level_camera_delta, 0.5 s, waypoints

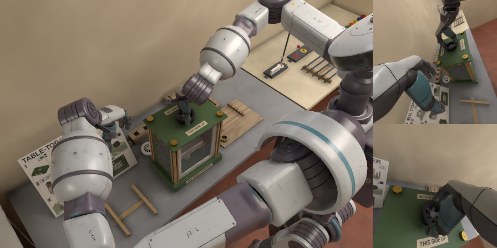R -8 928 877, 0 100 1, -19 0 98, 79, tips 21 6 153, 34 105 155, 9 106 155. L -243 859 696, -4 100 3, -35 1 -94, 91, tips 21 -3 153, 33 -115 154, 9 -114 154. Base. Camera 1241, 0 75 66, 100 0 0

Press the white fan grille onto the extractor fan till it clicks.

R517405510499482500509t500498500i500507500m500506500 L525557648503532506498t500500501i500502500m500502500 B500500500
